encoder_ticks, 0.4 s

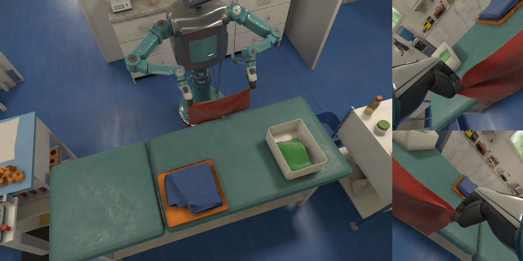R joints 90 55 -100 126 39 -71 83, 475 -203 905, 0 0 -100, 100 0 0, 0, tips 21 45 121, 16 59 125, 4 54 124. L joints 54 52 -56 127 34 -85 62, 476 211 913, 0 0 -100, -100 0 0, 0, tips 10 -42 122, 17 -57 125, 4 -57 125. Torso joints 292. Base. Camera 1550 -379 2253, -54 10 -84, 28 96 -7
3069,2671,912,3482,2489,1236,2989,0,21,45,121,16,59,125,4,54,124,2664,2637,1406,3489,2435,1077,2758,0,10,-42,122,17,-57,125,4,-57,125,292,0,0,2048

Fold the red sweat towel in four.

3043,2638,914,3394,2469,1286,2968,0,19,67,110,20,36,115,4,47,121,2659,2606,1397,3403,2406,1138,2728,0,19,-67,110,20,-38,117,5,-48,120,292,0,0,2048
